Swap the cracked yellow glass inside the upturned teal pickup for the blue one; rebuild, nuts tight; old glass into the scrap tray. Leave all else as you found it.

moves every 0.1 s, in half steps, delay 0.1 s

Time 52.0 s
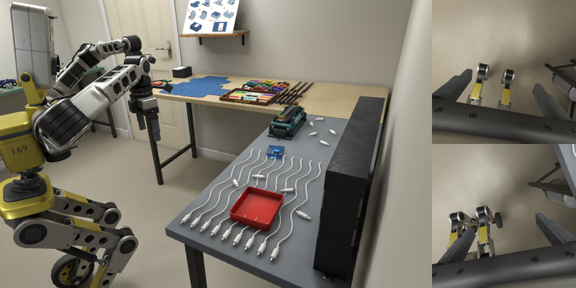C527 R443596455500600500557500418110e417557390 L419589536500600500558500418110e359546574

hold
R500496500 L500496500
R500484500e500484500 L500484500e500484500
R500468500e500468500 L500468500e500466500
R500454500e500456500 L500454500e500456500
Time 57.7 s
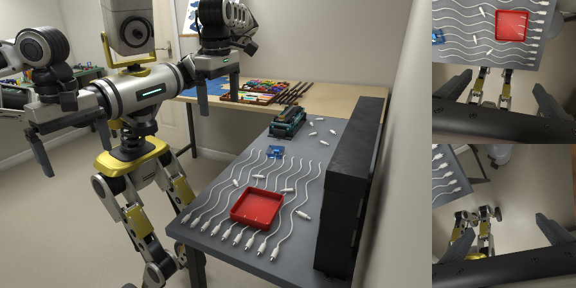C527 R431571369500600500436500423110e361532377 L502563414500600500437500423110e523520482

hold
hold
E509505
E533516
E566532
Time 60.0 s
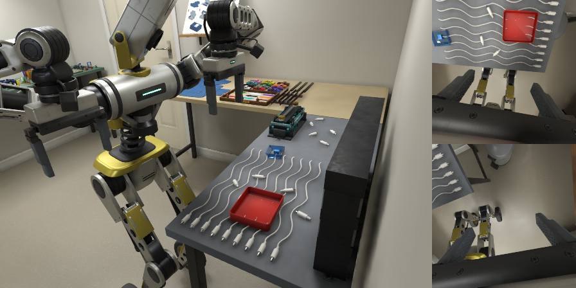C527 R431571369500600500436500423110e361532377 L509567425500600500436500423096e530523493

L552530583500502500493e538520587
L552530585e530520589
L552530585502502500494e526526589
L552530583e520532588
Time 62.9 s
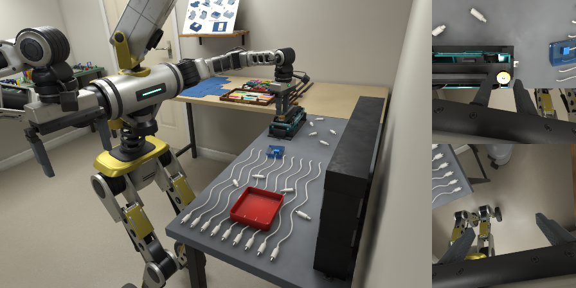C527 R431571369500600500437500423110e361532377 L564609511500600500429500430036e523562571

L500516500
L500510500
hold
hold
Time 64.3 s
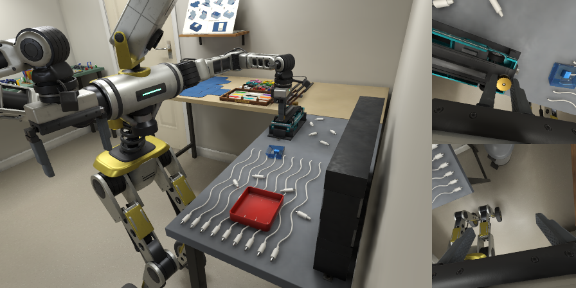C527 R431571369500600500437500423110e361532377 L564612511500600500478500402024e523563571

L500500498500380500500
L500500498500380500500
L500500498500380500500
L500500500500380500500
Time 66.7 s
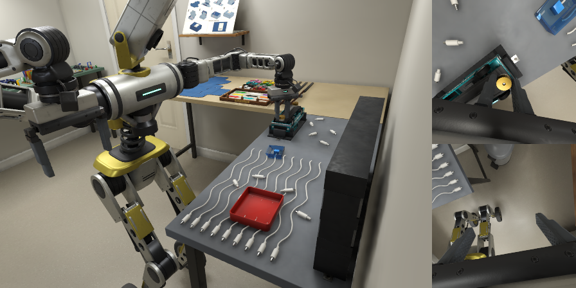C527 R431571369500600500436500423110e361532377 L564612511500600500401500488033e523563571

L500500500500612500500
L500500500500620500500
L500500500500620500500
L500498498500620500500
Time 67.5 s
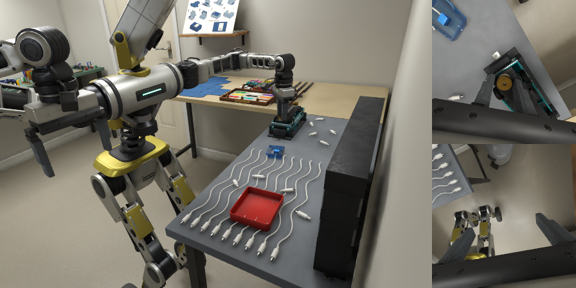C527 R431571369500600500436500423110e361532377 L564612511500600500506500600033e523563571

L500500500500618500500
L500500500500620500500
L500500500500620500500
L500500500500620500500
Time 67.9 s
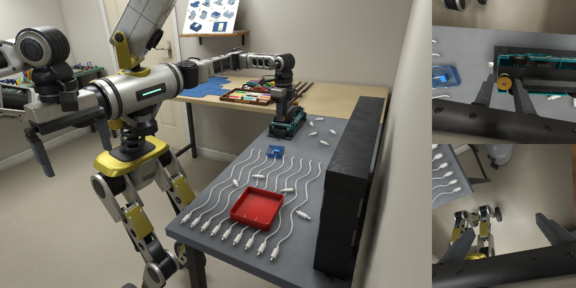C527 R431571369500600500436500423110e361532377 L564612511500600500581500559033e523563571

L500500500500620500500
L500500500500620500500
L500498500500620500500
L500498500500620500500
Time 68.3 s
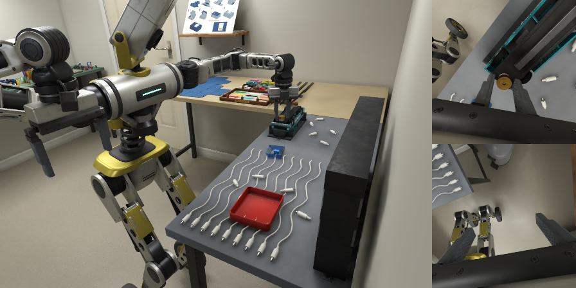C527 R431571369500600500436500423110e361532377 L564612511500600500596500473033e523563571

L500500500500620500500
L500500500500620500500
L500500500500618500500
L500500500500618500500
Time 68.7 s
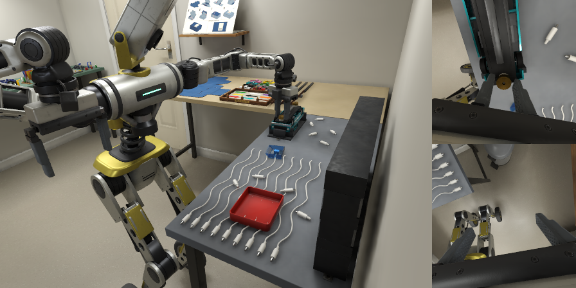C527 R431571369500600500436500423110e361532377 L564612511500600500540500408033e523563571

L500500500500620500500
L500500500500620500500
L500500500502620500500
L500500500502604500487
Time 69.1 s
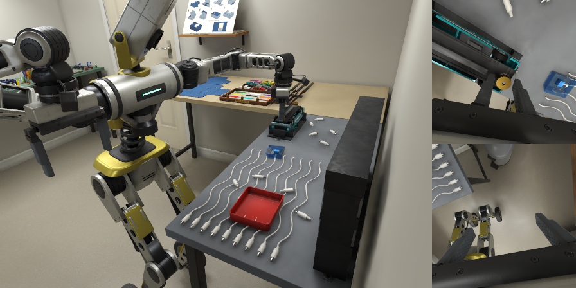C527 R431571369500600500436500423110e361532377 L564612511500600500454500411033e523563571

L500500500500520500500
L500498500500432500500
L500498500500390500500
L500500500500380500500
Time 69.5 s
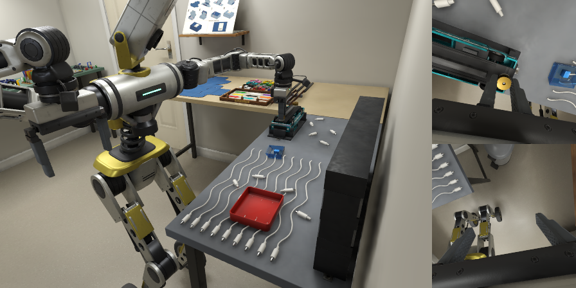C527 R431571369500600500436500423110e361532377 L564612511500600500478500402023e523563571

L500500500500378500496
L500498500500380500500
L500498500500382500500
L500500500500380500500
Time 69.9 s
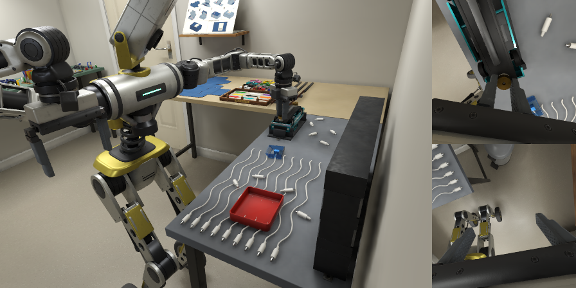C527 R431571369500600500436500423110e361532377 L564612511500600500562500422023e523563571

L500500500500380498500
L500498500500380498500
L500498500500380500500
L500500500498380500500
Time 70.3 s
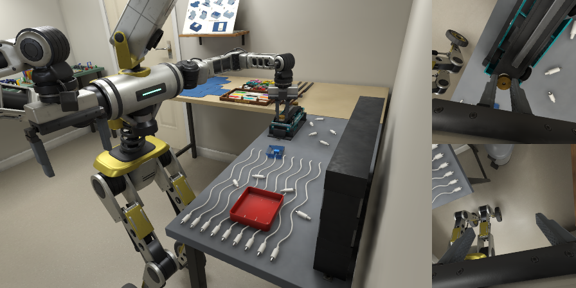C527 R431571369500600500436500423110e361532377 L564612511500600500600500500023e523563571

L502500500500380500500
L502500500500380500500
L502500500500380500500
L502500500500380498500
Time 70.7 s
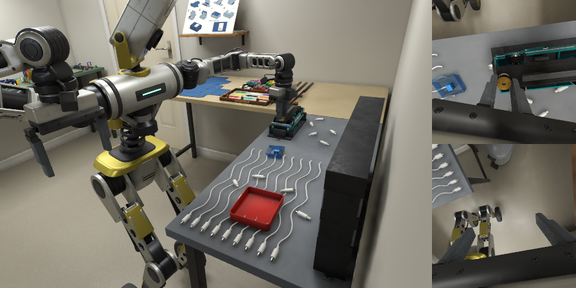C527 R431571369500600500436500423110e361532377 L564612511500600500563500578023e523563571

L502500500500380498500
L502498500500380500500
L502498500500380500500
L502500500500380500500
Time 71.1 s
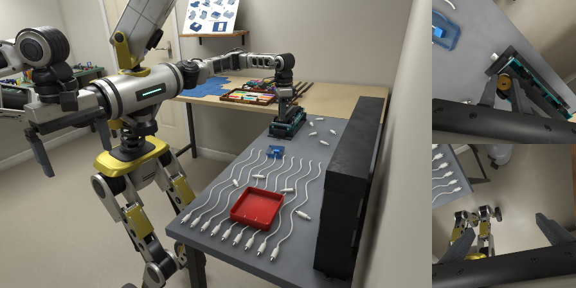C527 R431571369500600500436500423110e361532377 L564612511500600500479500598023e523563571

L502500500500380498500
L502500500500380500500
L502500500500380500500
L502500500500380500500
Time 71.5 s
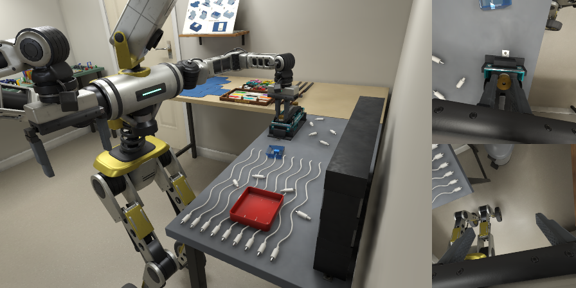C527 R431571369500600500436500423110e361532377 L564612511500600500411500545023e523563571

L502500500500380500500
L502500500500388500500
L500500500500430500500
L500500500500474500500
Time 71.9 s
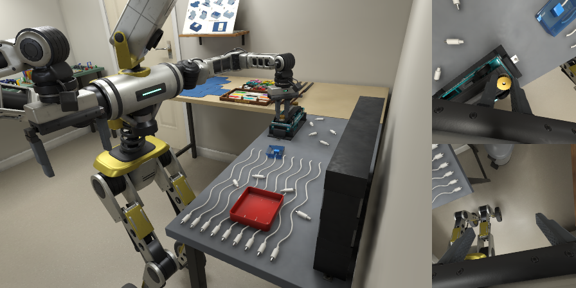C527 R431571369500600500436500423110e361532377 L564611511500600500404500473023e523563571

hold
hold
L500500500500550500510
L500500500500600500500
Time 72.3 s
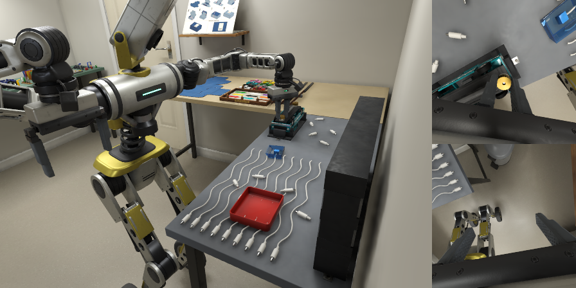C527 R431571369500600500436500423110e361532377 L564611511500600500401500485033e523563571

L500500500500618500500
L500500500500620500500
L500500500500620500500
L500500500500620498500
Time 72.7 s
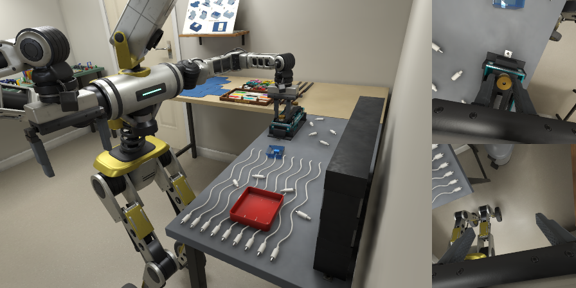C527 R431571369500600500436500423110e361532377 L564611511500600500426500567033e523563571

L500500500500620498500
L500500500500620500500
L500500500500620500500
L500500500500620500500
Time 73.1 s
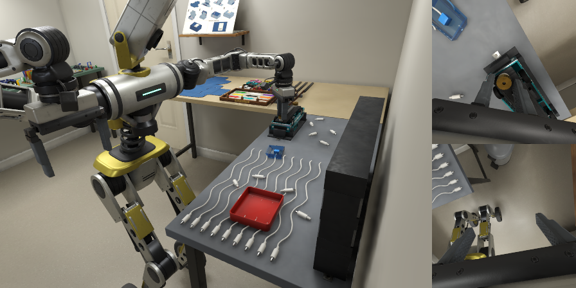C527 R431571369500600500436500423110e361532377 L564612511500600500506500600033e523563571

L500498500500620500500
L500500500500620500500
L500500500500618500500
L500500500500618500500
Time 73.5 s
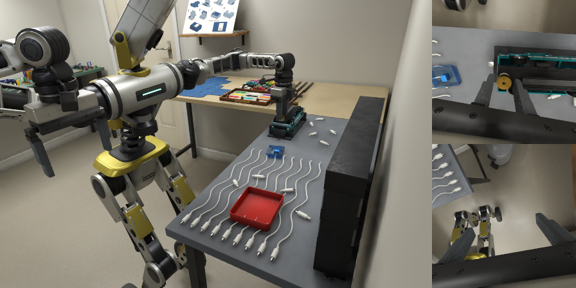C527 R431571369500600500436500423110e361532377 L564611511500600500581500559033e523563571

L500500500500620500500
L500500500500620500500
L500500500500620500500
L500500500500620500500
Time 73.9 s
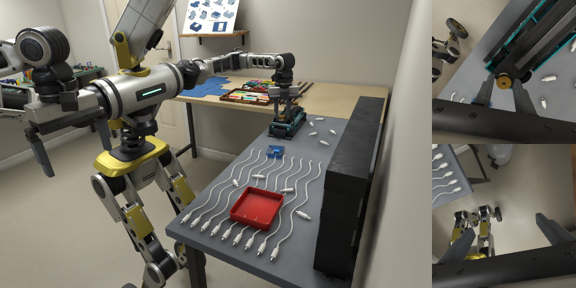C527 R431571369500600500436500423110e361532377 L564611511500600500596500474033e523563571

L500500500500620498500
L500500500500620498500
L500500500500620500500
L500500500500620500500
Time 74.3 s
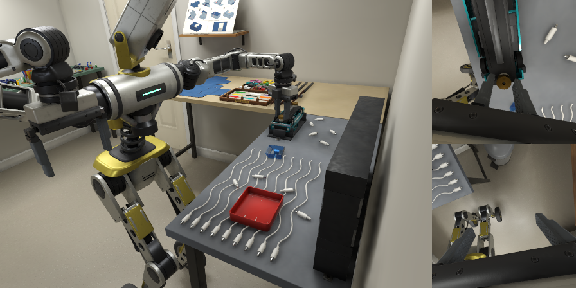C527 R431571369500600500436500423110e361532377 L564611511500600500540500408033e523563571

L500500500500618500500
L500500500502618500500
L500500500502620500500
L500500500500604500486
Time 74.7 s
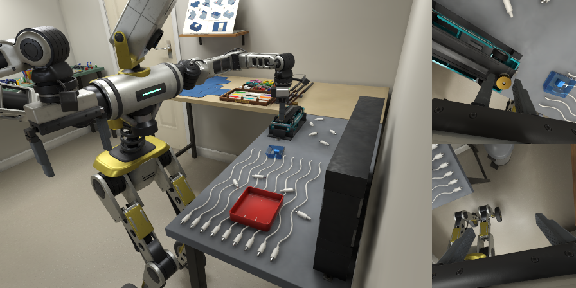C527 R431571369500600500436500423110e361532377 L564611511500600500454500411033e523563571

L500500502500522500500
L500500500500432500500
L500500500500388500500
L500500500500380500500
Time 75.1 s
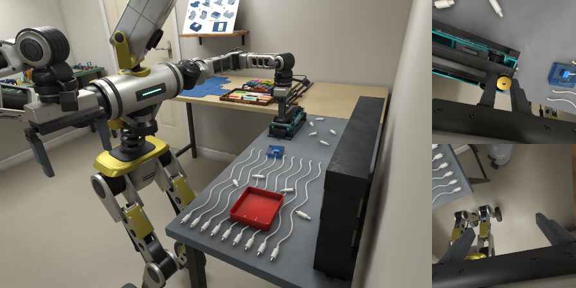C527 R431571369500600500436500423110e361532377 L564611511500600500478500402023e523563571

L500500500500380500500
L500500500500380500500
L500500500500380500500
L500500500498380500500
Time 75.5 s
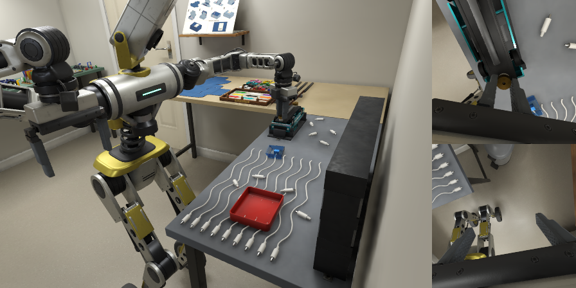C527 R431571369500600500437500423110e361532377 L564611511500600500563500422023e523563571

L500500500498380500500
L500500500500380500500
L500500500500380500500
L500500500500380500500
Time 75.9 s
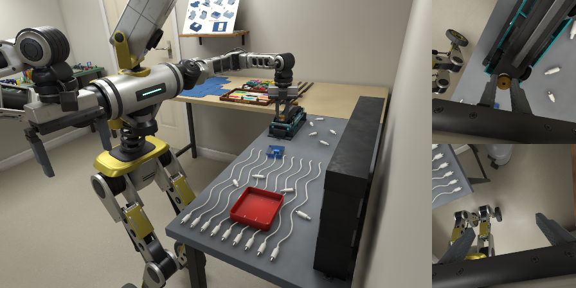C527 R431571369500600500436500423110e361532377 L564611511500600500600500500023e523563571

L502500500500380500500
L502500500500380500500
L502500500500380500500
L502500500500380500500
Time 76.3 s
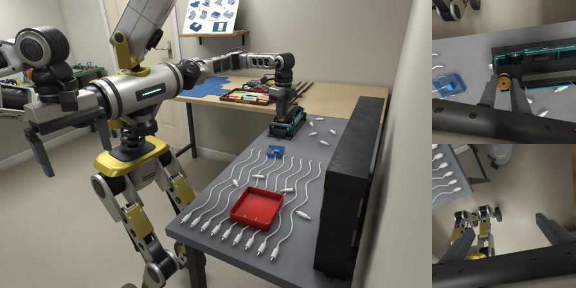C527 R431571369500600500436500423110e361532377 L564611511500600500563500578023e523563571

L502500500500380500500
L502500500500380500500
L502500500500380500500
L502500500500380498500
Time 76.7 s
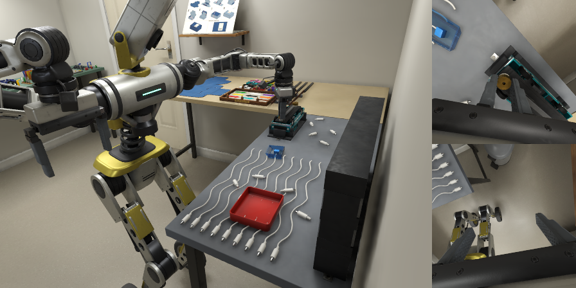C527 R431571369500600500436500423110e361532377 L564611511500600500479500598023e523563571

L502500500500380498500
L502500500500380500500
L502500500500380500500
L502500500500380500500
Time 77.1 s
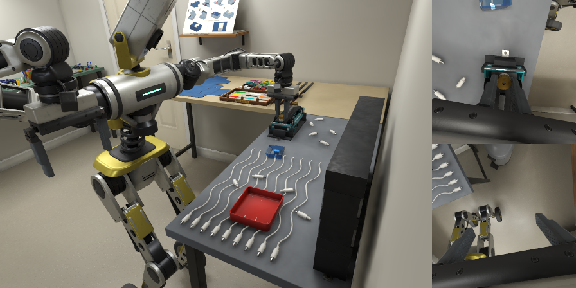C527 R431571369500600500436500423110e361532377 L564611511500600500411500545023e523563571

L502500500500380500500
L502500502500396500510
L502500502500480500500
L500500500500568500500
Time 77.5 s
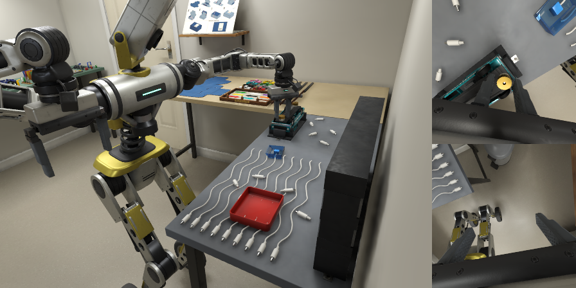C527 R431571369500600500436500423110e361532377 L564611511500600500401500488033e523563571

L498500500500612500500
L498500500500620500500
L500500500500620500500
L500500500500620500500
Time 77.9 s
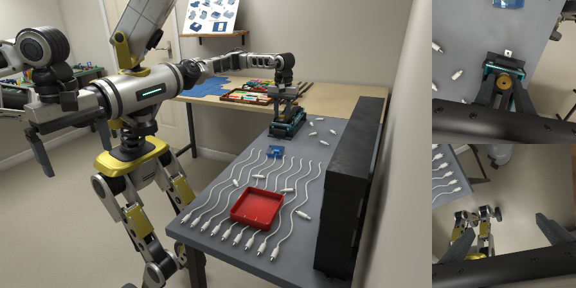C527 R431571369500600500436500423110e361532377 L564611511500600500426500567033e523563571

L500500500500620500500
L500500500500620500500
L500500500500620500500
L500500500500618500500
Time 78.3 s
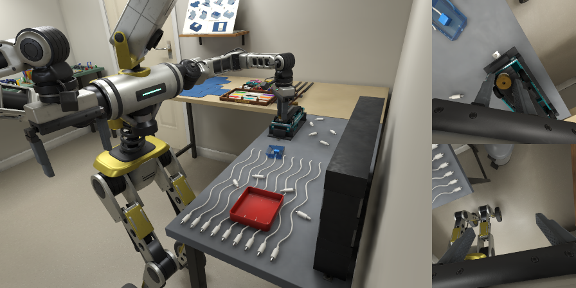C527 R431571369500600500436500423110e361532377 L564611511500600500506500600033e523563571

L500500500500618500500
L500500500500620500500
L500500500500620500500
L500500500500620500500
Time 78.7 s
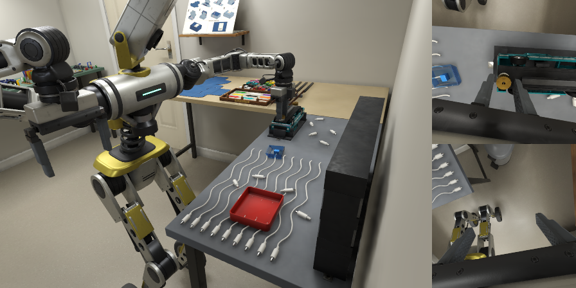C527 R431571369500600500436500423110e361532377 L564611511500600500581500559033e523563571

L500500500500620500500
L500500500500620500500
L500500500500620500500
L500500500500620500500
